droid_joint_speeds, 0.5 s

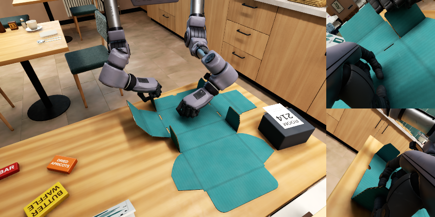R joints 22 -1 92 57 -112 -76, 474 -101 45, -5 27 -96, -17 95 27, 6, tips 16 29 108, 22 56 105, 5 44 72, -11 41 62, -27 38 57. L joints 32 -12 68 37 -84 -72, 578 17 3, 5 -22 -97, -20 95 -23, 3, tips 17 -34 107, 22 -61 109, 5 -44 74, -11 -40 66, -27 -38 60. Torso joints 438. Base. Camera 1144 -178 567, -74 13 -66, 20 98 -4

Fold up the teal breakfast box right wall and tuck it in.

[0.00, 0.00, 0.00, 0.00, 0.00, 0.00, 1.00, 0.001, 0.016, -0.005, -0.002, -0.010, -0.002, 0.000, 0.004, -0.005, 0.000, 0.001, -0.007, 0.000, 0.000, -0.005, 0.00, 0.00, 0.00, 0.00, 0.00, 0.00, 0.90, -0.002, 0.003, 0.001, 0.000, 0.000, 0.000, 0.000, 0.000, 0.000, 0.000, 0.000, 0.000, 0.000, 0.000, 0.000, 0.000, 0.000, 0.000, 0.000]
